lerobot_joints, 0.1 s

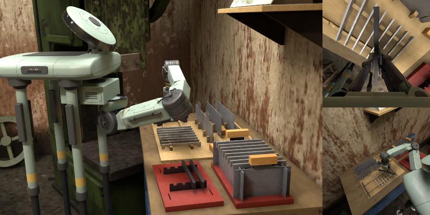R joints 28 106 -59 129 -58 102 56, 458 206 144, 0 1 -100, 80 -61 0, 10. Torso joints 612. Base. Camera 775 -1408 630, -22 94 -26, 98 22 -3
{"j1.pos": 28.1, "j2.pos": 105.6, "j3.pos": -59.1, "j4.pos": 129.2, "j5.pos": -58.1, "j6.pos": 102.0, "j7.pos": 56.3, "grip.pos": 8, "t1.pos": 611.9, "forward.pos": 0.0, "left.pos": 0.0, "turn_left.pos": 0.0}

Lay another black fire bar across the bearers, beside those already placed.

{"j1.pos": 39.2, "j2.pos": 105.2, "j3.pos": -57.5, "j4.pos": 132.6, "j5.pos": -56.3, "j6.pos": 101.9, "j7.pos": 41.7, "grip.pos": 0, "t1.pos": 612.0, "forward.pos": -0.2, "left.pos": -0.2, "turn_left.pos": 0.0}
